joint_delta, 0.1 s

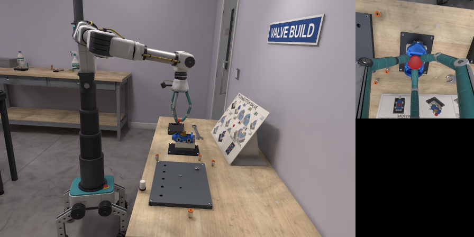R joints 67 79 -75 85 -94 81 134, 468 -503 1049, 0 -1 -100, 62 78 0, 24, tips 0 -17 199, 16 9 199, -16 10 199. Torso joints 540. Base. Camera 160 -1626 1431, 25 92 -31, 97 -24 6

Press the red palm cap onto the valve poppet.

R499501500500502499499485t500508498i488493496m511493496 B500499500
